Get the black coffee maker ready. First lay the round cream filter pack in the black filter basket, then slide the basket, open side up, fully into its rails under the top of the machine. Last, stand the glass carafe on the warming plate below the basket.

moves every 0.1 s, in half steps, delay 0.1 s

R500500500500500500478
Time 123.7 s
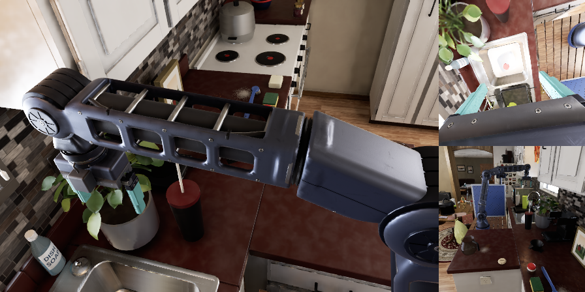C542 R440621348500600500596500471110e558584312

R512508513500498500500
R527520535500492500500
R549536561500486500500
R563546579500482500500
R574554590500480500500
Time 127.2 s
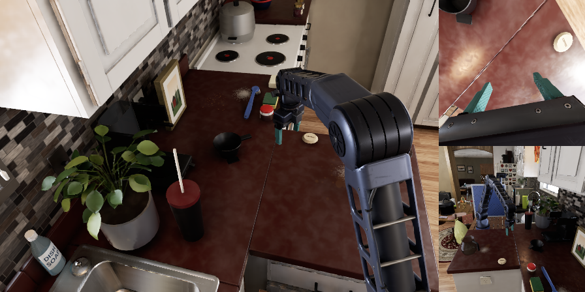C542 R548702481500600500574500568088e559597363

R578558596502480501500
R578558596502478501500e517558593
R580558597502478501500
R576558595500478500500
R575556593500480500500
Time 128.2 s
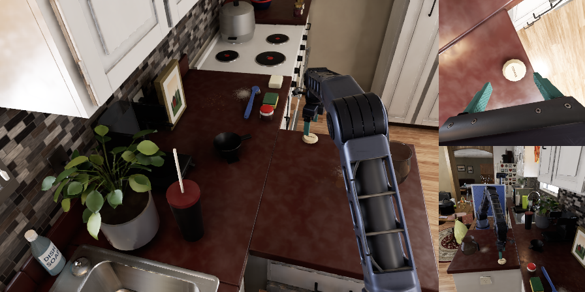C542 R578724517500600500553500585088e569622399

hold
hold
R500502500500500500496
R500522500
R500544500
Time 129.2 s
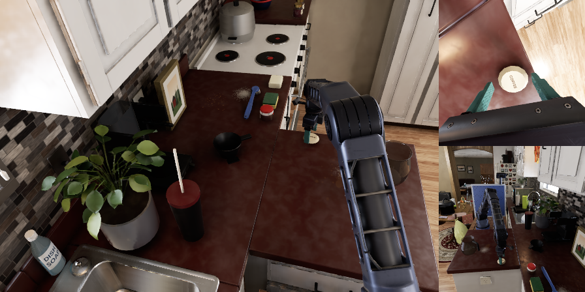C542 R578738517500600500552500585080e569626403

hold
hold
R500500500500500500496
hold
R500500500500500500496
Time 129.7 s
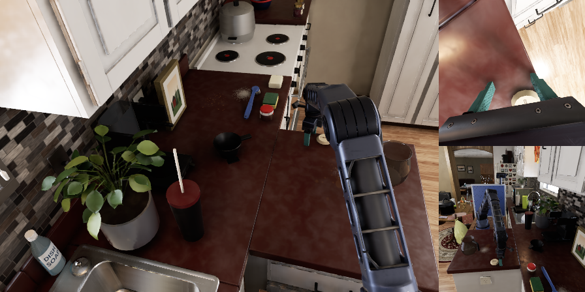C542 R578741517500600500552500585076e569628405

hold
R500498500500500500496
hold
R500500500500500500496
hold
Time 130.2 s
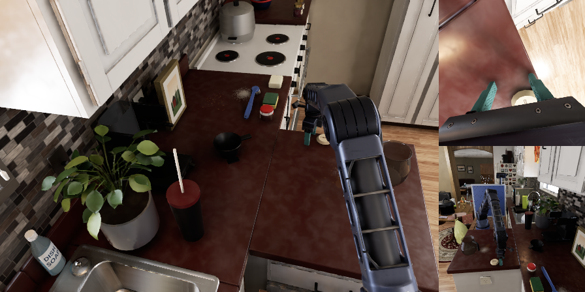C542 R578741517500600500552500585064e569628405

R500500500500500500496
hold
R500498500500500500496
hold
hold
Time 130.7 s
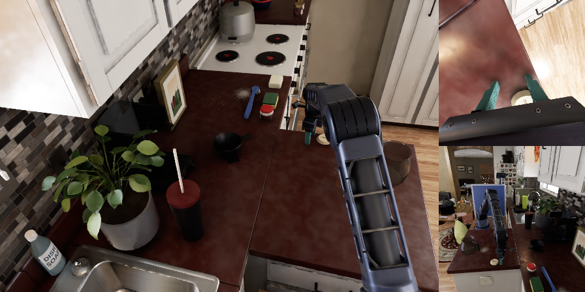C542 R578741517500600500552500585056e569628405

hold
R501474498500500500532
R503448499
R519420495500492500500
R538418492500482500500
R557436486500472500500
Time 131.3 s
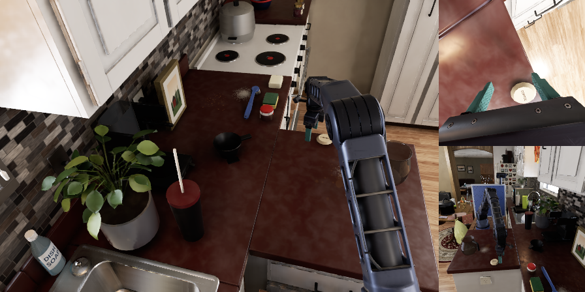C542 R580732517500600500550500587088e569625402

R565464483500466500500
R562488486500470500500
R548494489500476500500
R526498493
R512500496500494500500
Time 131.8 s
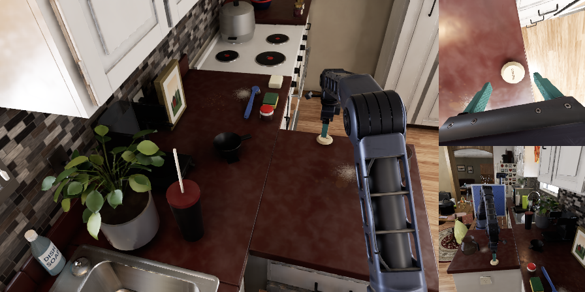C542 R592725514500600500531500595088e578620398

R503500499
hold
hold
R500520500500500500496e493508508
R500542500
R500564500
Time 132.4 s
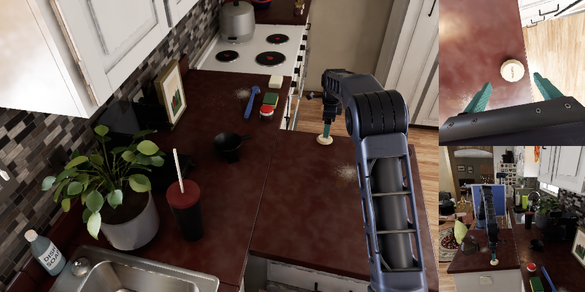C542 R593725513500600500529500596088e579620398

R500566500
R499562502
R499550502500500500496
R500532500
hold
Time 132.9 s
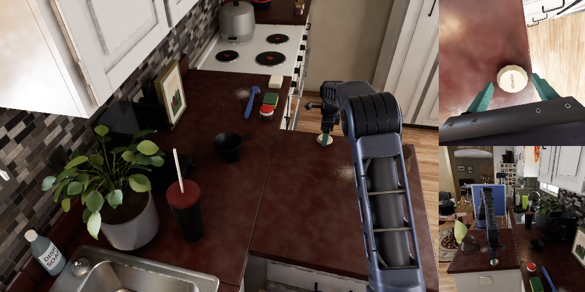C542 R593739514500600500529500596080e578624402

R500502500
R500500500500500500496
hold
R500498500500500500496
hold
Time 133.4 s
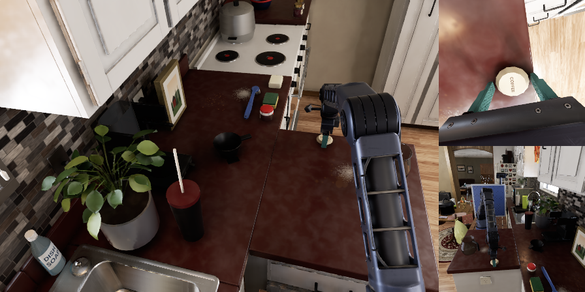C542 R593741514500600500529500596076e578625403

R500498500500500500496
R500500500
R500500500500500500496
hold
hold
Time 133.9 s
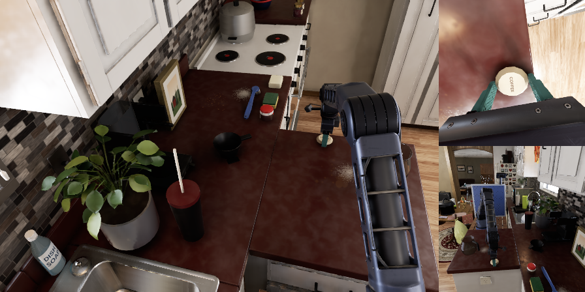C542 R593741514500600500529500596067e578625403

R500500500500500500496
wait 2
R500470500500492500500
R498436499500486500500
R486400498500476500500
R469390496500470500500e493462463
R433406495500470500500
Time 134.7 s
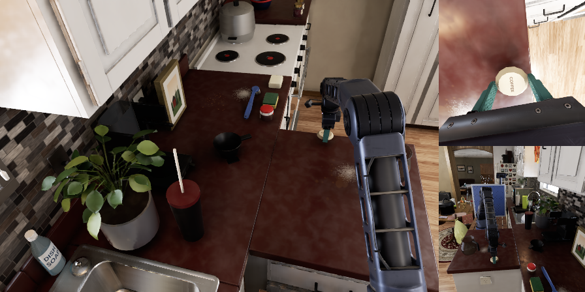C542 R593732514500600500522500597066e579622400

R400436492500472500500
R373470490500478500500
R365490487500480500500
R363500488500484500500
R363504488500484500500
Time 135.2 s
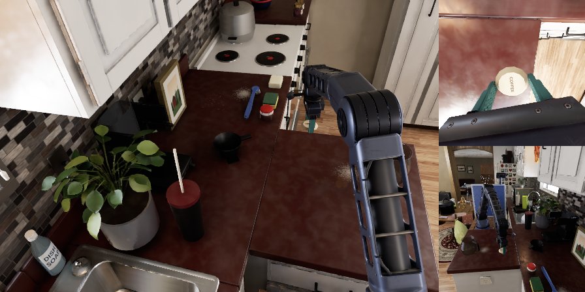C542 R572719512500600500503500600066e572617394

R363504488500484500500e444506495
R363504488500484500500e441508496
R361502487499484502500e442512498
R363502488499484502500
R363502488500482500500
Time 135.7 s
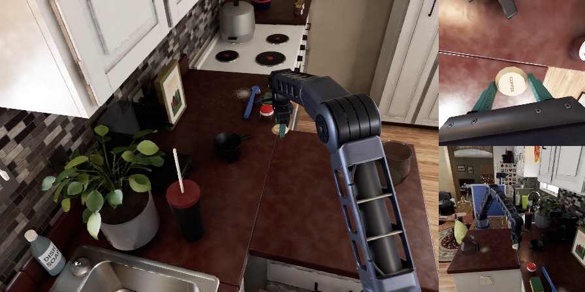C542 R542719510500600500490500600066e560618393

R363504488500482500500
R363502488500484500500
R363504488500484500500
R366504489502484501500
R373502490502484501500e442530505
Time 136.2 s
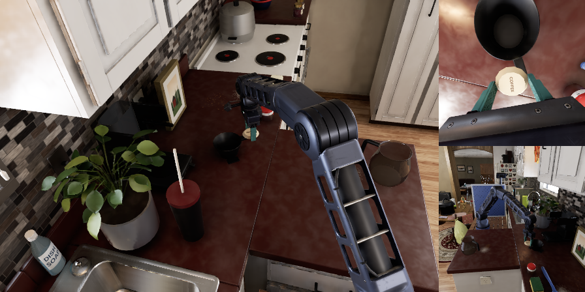C542 R511720507500600500478501597066e549623394

R394502490499488502500e449528503
R419502491500492500500
R455500495
R479502498500498500500
hold
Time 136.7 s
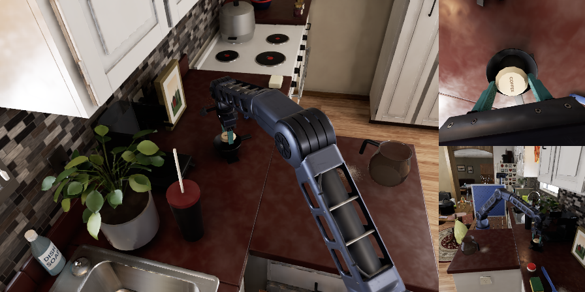C542 R490721505500600500469500595066e539628395

hold
R500498500
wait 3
R500498500
hold
hold
R503516499
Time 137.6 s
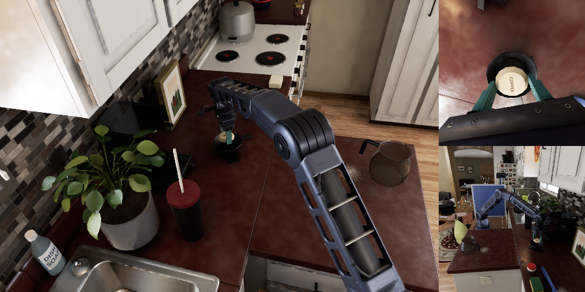C542 R489721506500600500469500595066e539628395

R503534499
R503552499
R503554499
R503550499
R503542499
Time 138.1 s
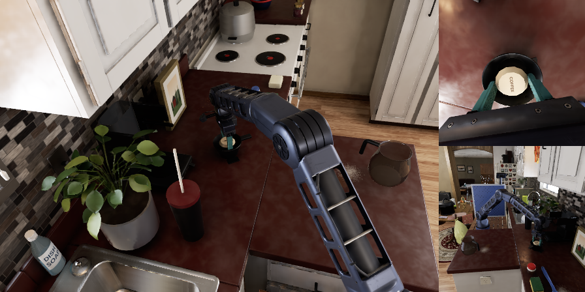C542 R490729505500600500469500595066e538630397

R502526501
R500512500500500500510
R500502500500500500504
hold
hold
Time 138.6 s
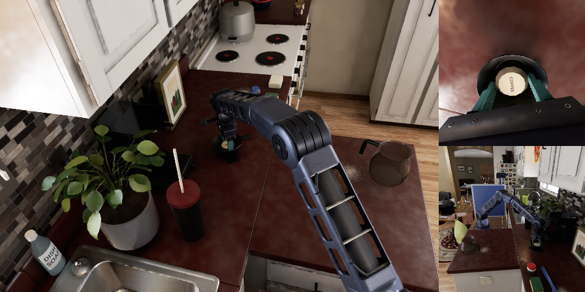C542 R490734505500600500469500595071e538632398

hold
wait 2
R500468500500500500478
R502440501499500502500
R515424506497498514500
R530438510492498525500
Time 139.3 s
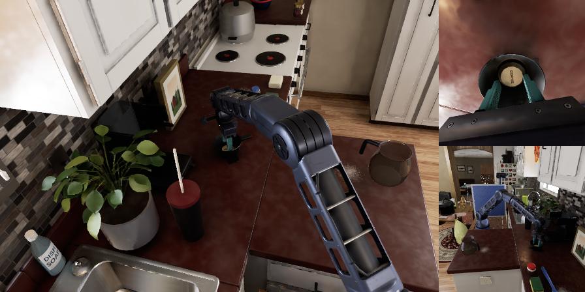C542 R490729505500600500469500595048e539630397

R547462517488498536500
R551482518485498542500
R555498520484498545500
R555502520484498545500
R555502520484498545500e590520538
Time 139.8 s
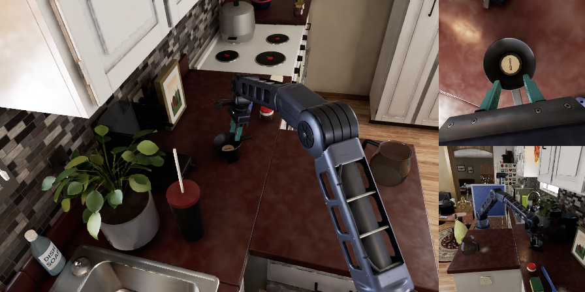C542 R499721508475597492468500595048e556627401

R551502518485498543500
R543500515488500536500
R532500511489500528500
R519500507
R509500504497500507500
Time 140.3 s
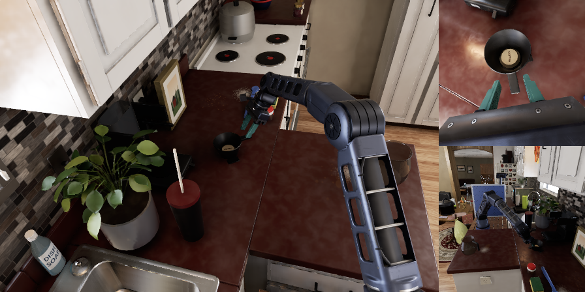C542 R509721512449584482467500594048e573632409

hold
hold
hold
R494514498
R489530496
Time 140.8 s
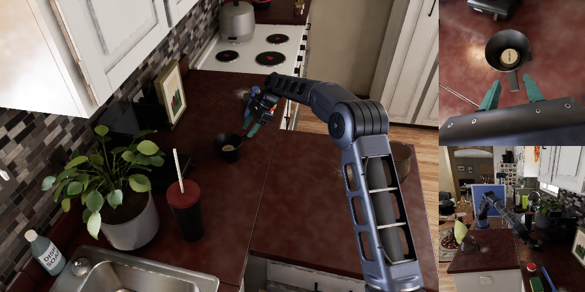C542 R510721512446582481467500594048e575633410

R485546494
R485548494
R486544497
R489536496
hold
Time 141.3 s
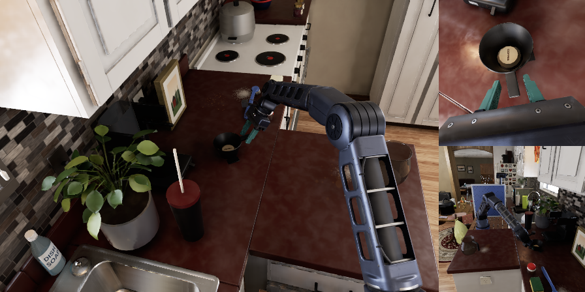C542 R507730511446582481467500594048e574636411

R496510499
hold
R500500500500500500460
R500500500500500500460
R500500500500500500460
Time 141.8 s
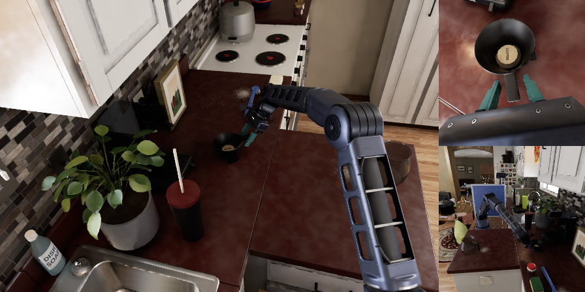C542 R506733511446582481467500594048e574636412

R500500500
R500498500500500500469
hold
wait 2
R499470497
R494440493500502500500
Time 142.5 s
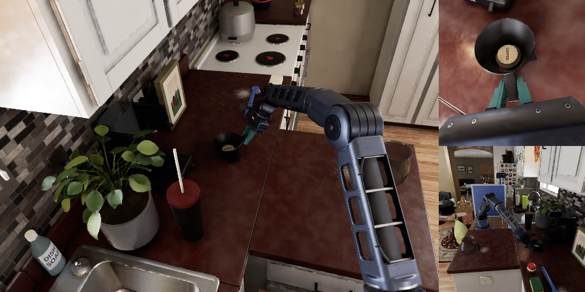C542 R507733511446582481467500594022e574636412

R479410477500510500500
R463400459500516500500
R445402437499524502500e481412419
R437410427499528502500
R433418421500530500500
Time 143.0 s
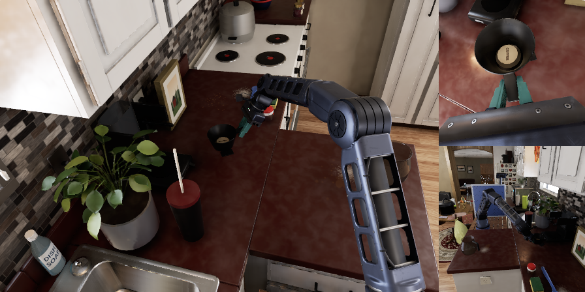C542 R501716505445582486475500597022e572625402

R431420420500532500500
R431420420500532500500
R431420420499532502500
R431420420500530500500
R431420420500530500500
